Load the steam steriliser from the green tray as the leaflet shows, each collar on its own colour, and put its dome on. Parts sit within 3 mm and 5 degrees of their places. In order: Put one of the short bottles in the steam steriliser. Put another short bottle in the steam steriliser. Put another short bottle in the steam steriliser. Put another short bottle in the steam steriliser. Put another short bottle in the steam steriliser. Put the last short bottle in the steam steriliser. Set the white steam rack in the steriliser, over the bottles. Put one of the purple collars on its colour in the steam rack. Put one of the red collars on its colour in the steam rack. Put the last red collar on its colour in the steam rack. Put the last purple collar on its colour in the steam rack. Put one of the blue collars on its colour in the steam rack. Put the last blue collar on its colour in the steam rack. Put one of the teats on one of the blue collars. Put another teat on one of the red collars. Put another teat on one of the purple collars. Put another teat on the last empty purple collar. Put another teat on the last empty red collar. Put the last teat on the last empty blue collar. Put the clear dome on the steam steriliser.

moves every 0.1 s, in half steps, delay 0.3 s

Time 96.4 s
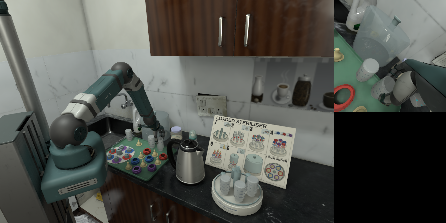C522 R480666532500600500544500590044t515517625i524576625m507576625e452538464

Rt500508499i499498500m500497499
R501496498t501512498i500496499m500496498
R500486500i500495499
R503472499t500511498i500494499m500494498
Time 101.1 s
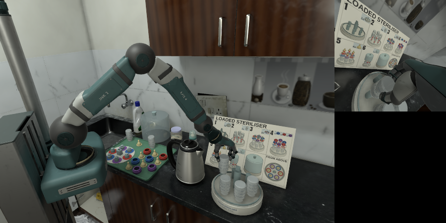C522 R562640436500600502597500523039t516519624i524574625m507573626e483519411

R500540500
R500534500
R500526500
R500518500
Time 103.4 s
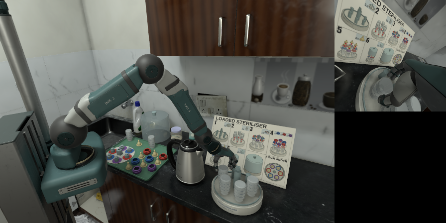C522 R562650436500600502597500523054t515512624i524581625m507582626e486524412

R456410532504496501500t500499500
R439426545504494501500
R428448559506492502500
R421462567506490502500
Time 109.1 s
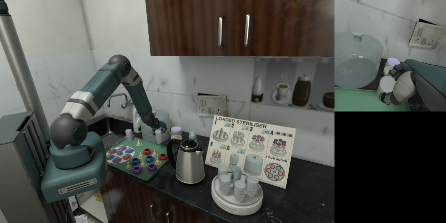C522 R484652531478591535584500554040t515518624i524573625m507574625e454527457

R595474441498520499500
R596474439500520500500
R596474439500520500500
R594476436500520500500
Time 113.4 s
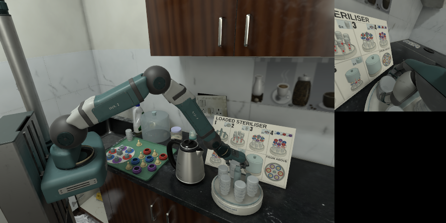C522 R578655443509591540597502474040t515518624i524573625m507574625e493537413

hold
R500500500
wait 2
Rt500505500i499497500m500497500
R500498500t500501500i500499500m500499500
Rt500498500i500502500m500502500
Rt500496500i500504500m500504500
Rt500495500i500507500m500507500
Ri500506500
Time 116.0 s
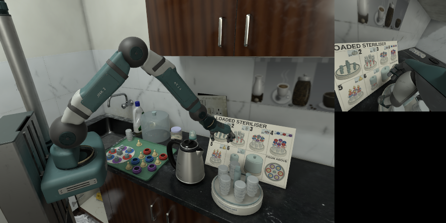C522 R558624460503593538600500492057t515511624i524583625m507583625e472510417

R410500570494472498500
R408504569492470498500
R408506569492470498500
R408508569492468498500
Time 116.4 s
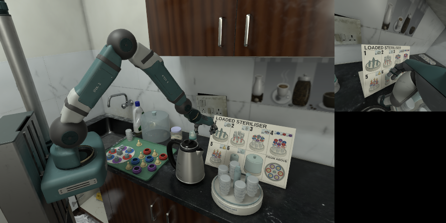C522 R540621473497594533599500511057t515511624i524583625m507583625e464505421

R408512569492468498500
R407514566492468498500
R407516566493468496500
R407518566493466496500
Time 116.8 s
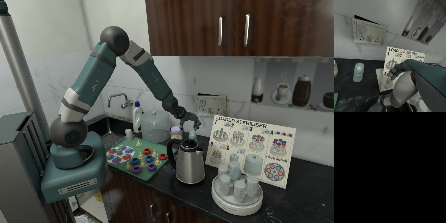C522 R521623486492596526594498533057t515511624i524583625m507583625e457503427

R407520566493466496500
R407520566493466496500
R407522566493466496500
R407524566493466496500
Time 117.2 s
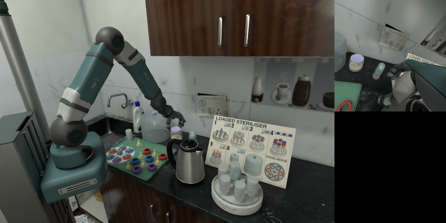C522 R500627501490598518582498557057t515511624i524583625m507583625e452504434

R407524566496466494500
R409522567496466494500
R409524565496468494500
R409526567496468494500
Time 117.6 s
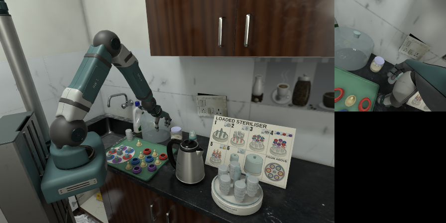C522 R484631512490599511567499574057t515511624i524583625m507583625e446507443

R411526568497470495500
R411526568497470495500
R413526568497472495500
R413526568497472495500
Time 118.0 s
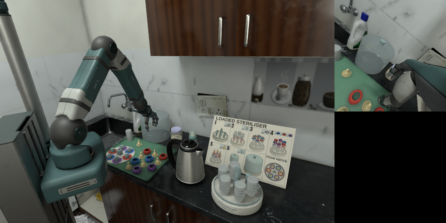C522 R464637527493600505546499589057t515511624i524583625m507583625e440512452

R414526571499474496500
R416526571499476496500
R420526573499478496500
R421528575499480497500
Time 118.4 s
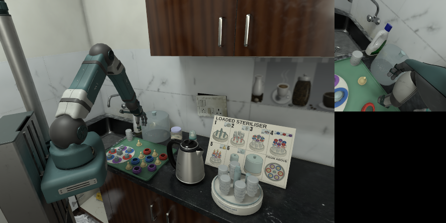C522 R446643542497600501526500596057t515511624i524583625m507583625e432520460

R424530578501482498500
R430530578501484498500
R441530571501488498500
R456530559503490499500
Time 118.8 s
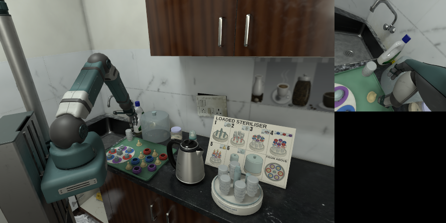C522 R432648555499600499513501599057t515511624i524583625m507583625e425532469

R472530539
R486526523502498501500
R495514509
R499504502
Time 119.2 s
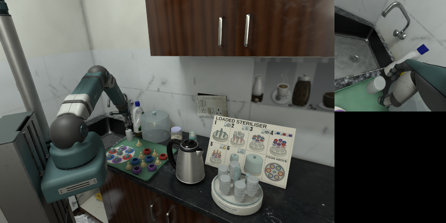C522 R421655569500600499504501600057t515511624i524583625m507583625e421545475

hold
hold
hold
R502508501
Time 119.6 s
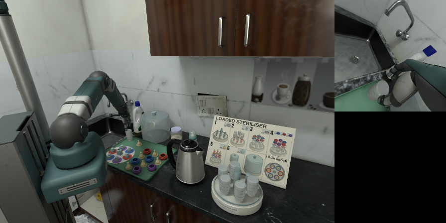C522 R420657571500600500504500600057t515511624i524583625m507583625e420547475

R502518501
R502530501
R502536501t500506500i500495500m500495500
R500532500
R501522498i500495500m500495500
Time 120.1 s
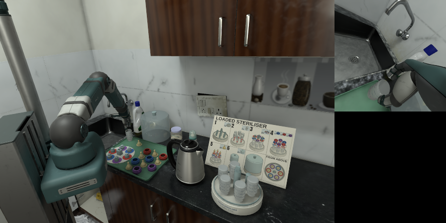C522 R420660571500600500504500600057t515511624i524583625m507583625e420550476

R501512498t500504500i500495500m500495500
Rt500504500i500495500m500495500
Ri500495500m500495500
Rt499500500i499500500m500499500
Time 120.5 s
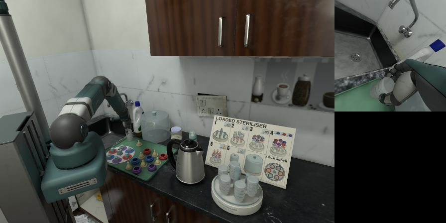C522 R420666571500600500504500600046t515517624i524578625m507578625e421554477

Rt500505499i499499500m499498499
Rt501509499i499497500m499497499
R500498500t501511498i500495499m500495498
R500486500t501509499
R500470500t501510499i500494499m500494499
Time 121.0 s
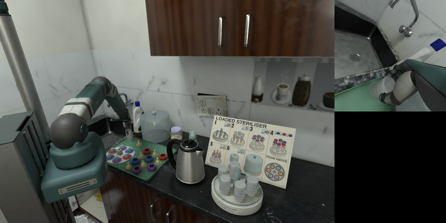C522 R420666571500600500504500600042t515518624i523575625m506575625e421554477

R503448499
R506428494
R518412483500504500500
R531406470500506500500
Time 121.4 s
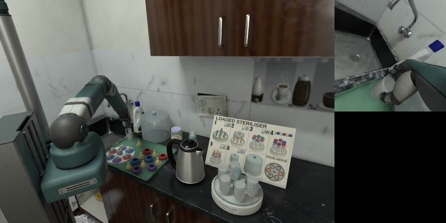C522 R420662571500600500504500600040t515519624i524574625m506574625e421549476

R550414457498508499500
R565426450498512499500
R579438446497514501500
R584446443498516499500
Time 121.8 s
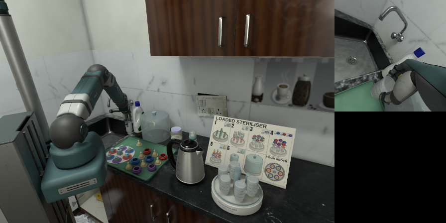C522 R425644567500600501507499600040t515519625i524574625m506574625e423532469

R588454442498516499500
R592458444498518499500
R593460446500518500500
R595460447500518500500
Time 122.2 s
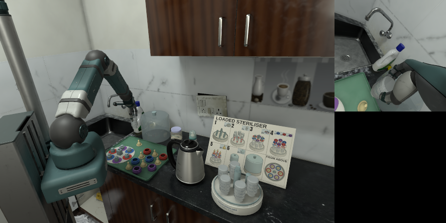C522 R440631555500600500517500599040t515519625i524574625m506574625e430519460

R596462445498518499500
R598464446498520499500t500511498
R598466446498520499500
R598468444498520499500
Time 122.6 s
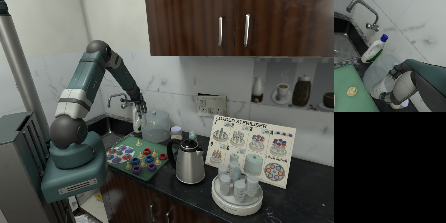C522 R459623544500600501530499595040t515519625i524574625m506574625e436511451

R598468444500520500500
R598468444500520500500
R598470444498520499500
R600472444498520499500
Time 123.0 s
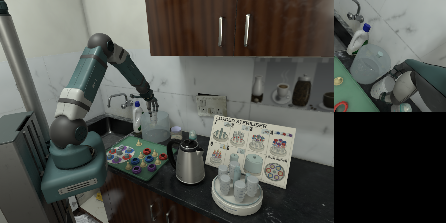C522 R479616533500600500543500590040t515519624i524574625m506574626e442506443

R600474444500520500500
R599476442500520500500
R598476439500520500500
R598478437500520500500
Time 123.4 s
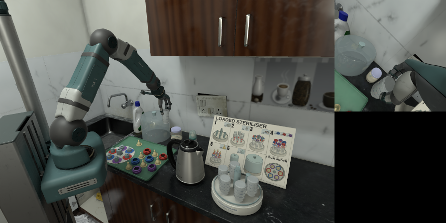C522 R499610522500600500556500583040t515519624i524574625m506574626e448504437

R598482437501520498500
R597486435500520500500
R597488435500520500500
R596490432500520500500
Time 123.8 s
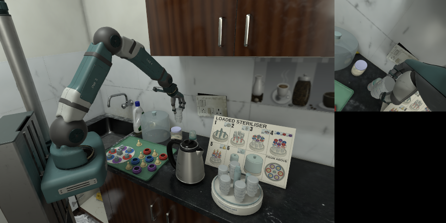C522 R521605508500600500569500572040t515519624i524574625m506574626e454503431

R592494429501518498500
R593498427501518498500
R591504427500518500500
R590508424500518500500
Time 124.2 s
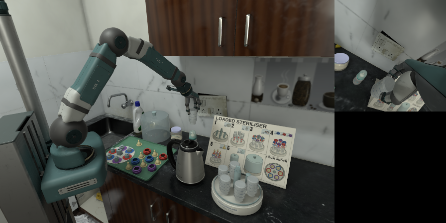C522 R538603497500600500578500563040t515519624i524574625m506574626e461505427

R584512422500518500500
R583516420500518500500
R579522418501518498500
R575530417501518498500
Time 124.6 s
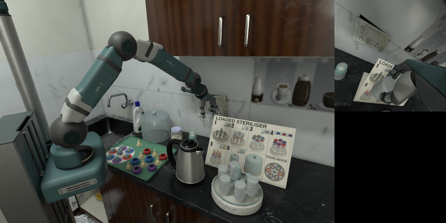C522 R557604482500600500586500551040t515519624i524574625m506574626e469509423

R572538416500516500500
R565544416500516500500
R559552416501516498500
R553556414501516498500
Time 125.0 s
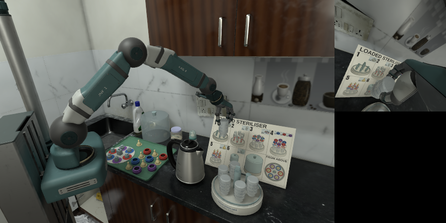C522 R573609465500600500592500540040t515519624i524574625m506574626e478516419

R544562416500514500500
R539568420498512499500
R529568430499512497500
R519562441501510498500
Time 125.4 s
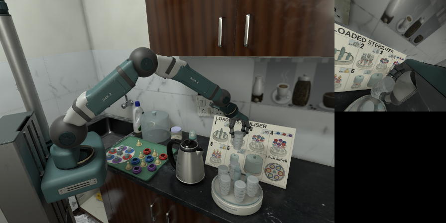C522 R585620448499600500596501529040t515519624i524574625m506574626e486524413

R510546457
R504532474500504500500
R502516486500502500500
hold
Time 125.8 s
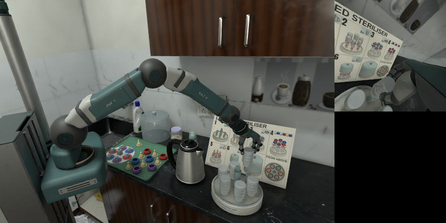C522 R590635434500600500598500521040t515519624i524574625m506574626e492532409

hold
hold
R500500500
hold
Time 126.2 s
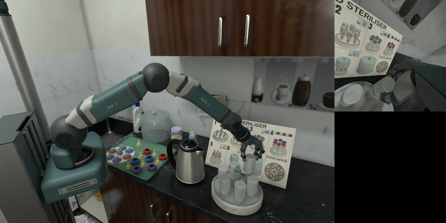C522 R590637432500600500598500520040t515519624i524574625m506574626e493533408

hold
R499508502
R501520503
R501532503
R502540501
R500544500
R498546499
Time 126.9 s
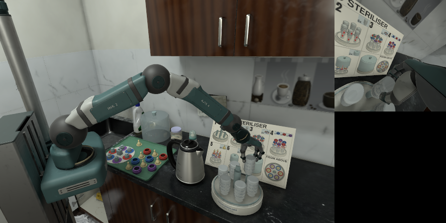C522 R591641433500600500598500520040t515519624i524574625m506574626e494536409

R500542500
R500536500
R500526500
R500518500
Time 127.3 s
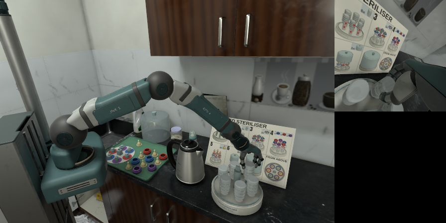C522 R591651433500600500598500520040t515519624i524574625m506574626e496542409

R498510499
hold
hold
hold
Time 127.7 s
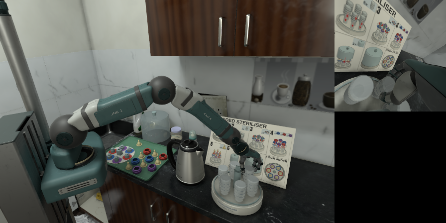C522 R591654433500600500598500520040t515519624i524574625m506574626e497545410

hold
R500498500t500505499i499497499m500497499
Rt500501500i500499500m500499500
R500498500t500498500i500502500m500502500
Rt500496500i500505500m500505500
Rt500494500i500507500m500507500
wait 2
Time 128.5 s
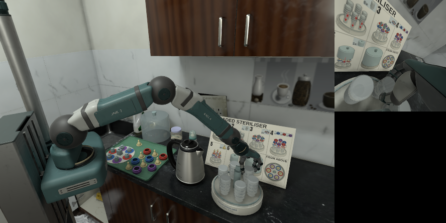C522 R591654433500600500598500520043t515517625i524575625m506576626e497545410

R500486500t500499500
R499472502t501507500i500495500m500495500
R497456516500498500500i500490500m500490500
R490452537500494500500i500495500m500495500
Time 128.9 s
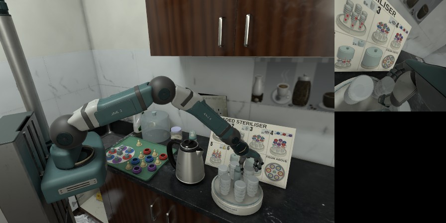C522 R591654433500600500598500520054t515512625i524581625m506582626e497544409

R478460567500490500500t500504500i500495500m500494500
R466478590502486501500t500504500i500497500
R455490601502486501500t499500500i500499500m500499500
R448496601504486499500t500505499i499497500m500497499
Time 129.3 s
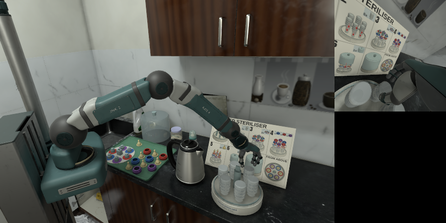C522 R589645438500600500597500523041t515518625i524574625m506575626e494538412

R439502596504488499500t500500499i500499500m500499500
R434504594506490502500t500504499i500498499m500497499
R427506590506490502500t500500501i500501500m500501500
R422508586506490502500t500500501i500501500m500501500
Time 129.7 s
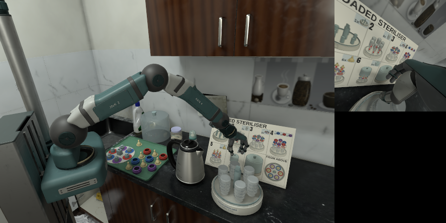C522 R580643458500600502594499533034t515522624i524571625m506571625e489534421

R417508580508492501500
R415510575508492502500
R412512570508492502500
R408512569510494503500
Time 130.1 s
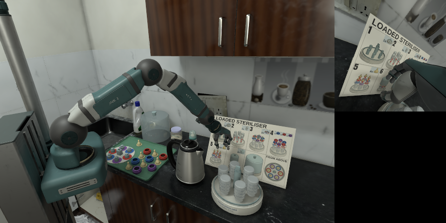C522 R564644476499600506592498540033t515523625i524571625m506571625e483531429

R404514563510494503500
R403512559510494503500
R400514554509494505500
R397514551509494505500
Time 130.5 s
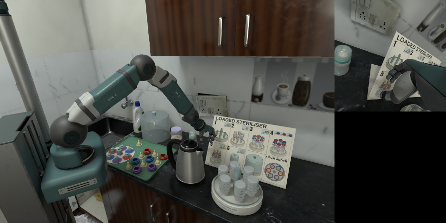C522 R546647491497599513590497544034t515522625i524571625m506571625e477527437

R396514548509492505500
R395514546509492505500
R393514543510494508500
R393514539510494508500
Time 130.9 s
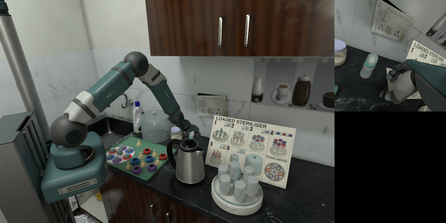C522 R525650501494598519588496548034t515522625i524571625m506571625e470525443

R391514536508492507500
R390514534508490507500
R389514531508490507500
R388514529508490507500
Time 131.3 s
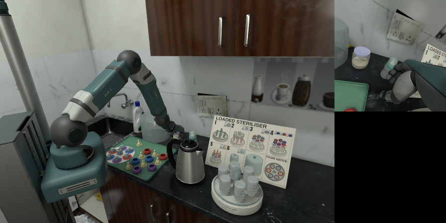C522 R503653510488596525585497552034t515522625i524571625m506571625e462524450

R388512527508488507500
R388512522506488506500
R388512520506486508500
R386514520506486508500
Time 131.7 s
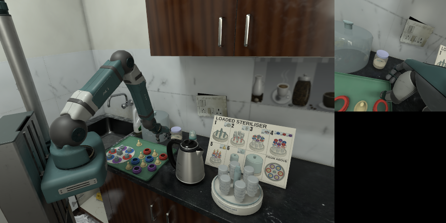C522 R478656517481594530580497559034t515522625i524571625m506571625e453525456

R385514517506484508500
R386512515504484506500
R386512513504482506500
R387514512503482505500
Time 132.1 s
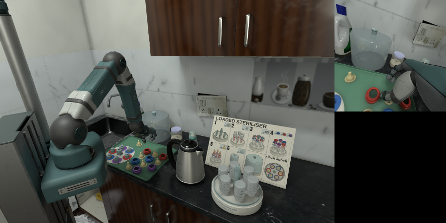C522 R454658520474591531574499567034t515522625i524571625m506571625e442527462

R385516511503480505500
R387518510501480504500
R397522506501480504500
R415524504501484503500
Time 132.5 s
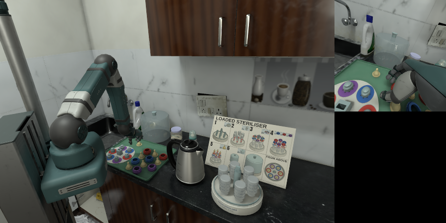C522 R434661522467590529566499575034t515522625i524571625m506571625e430529467

R442526502501488503500
R468526502
hold
R496506499500498500500
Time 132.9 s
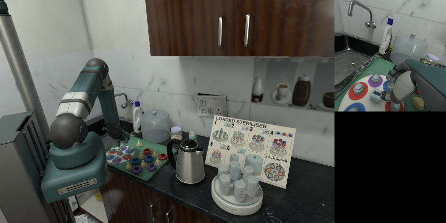C522 R415666524462589525556500583034t515522625i524571625m506571625e420534471

hold
R498500499500500500500
hold
hold
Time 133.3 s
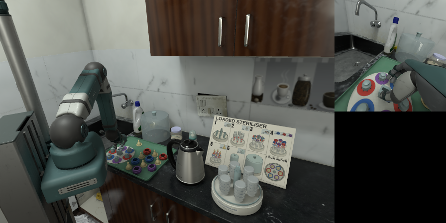C522 R412669524461589525554500584034t515522625i524571625m506571625e419536472

hold
R500508500
R497520501
R497532501
R499540502t500506500i500496500m500495500
R501536498
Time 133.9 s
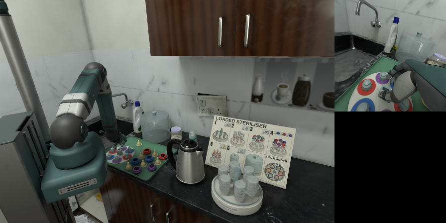C522 R412670524461589525554500584034t515522625i524571625m506571625e419538472

R501526498t500506500i500496500m500495500
R501514498t500505500i500496500m501500500
Rt500505500i500496500m500501500
R500500500t500501500i499500500m500499500
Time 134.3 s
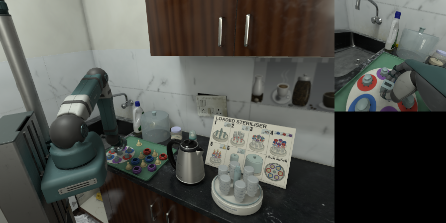C522 R412678524461589525554500584025t515528625i524568625m506567625e419545475

Rt500505498i499498499m499496499
Rt500510496i499495498m500494498
Rt501513496i500494499m500493498
Rm500494498
R500498500497496495500
R499498502495490490500i499495498
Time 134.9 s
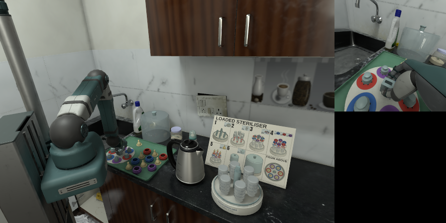C522 R412678524461589525554500584021t515530624i523566625m507566625e419546475

R497498501494486487500
R497498501494484487500
R497498503493480483500
R497498503490476480500
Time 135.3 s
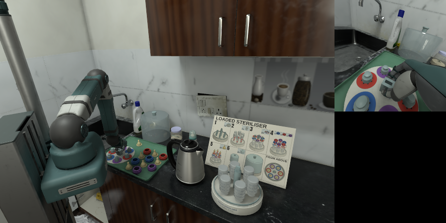C522 R412678524465591520549500587020t516530624i523566625m507566625e419544475

R497498503490472478500
R495498503492472479500
R496498501492470479500
R496498501495470477500
